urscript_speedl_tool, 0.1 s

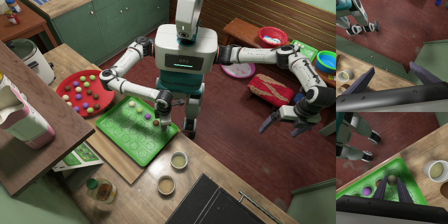R 7 907 478, -1 100 1, 18 1 -98, 33. L 504 719 360, 0 100 0, 99 0 -12, 128. Base. Camera 989, 3 85 53, 100 -4 0

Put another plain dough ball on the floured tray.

speedl(in_tool([0.015, 0.009, 0.101, 0.00, 0.00, 0.00]), a=5) # right
rq_move(168) # right
speedl(in_tool([0.000, 0.000, 0.000, 0.00, 0.00, 0.00]), a=5) # left
rq_move(0) # left
set_base([0.000, 0.000, 0.00])
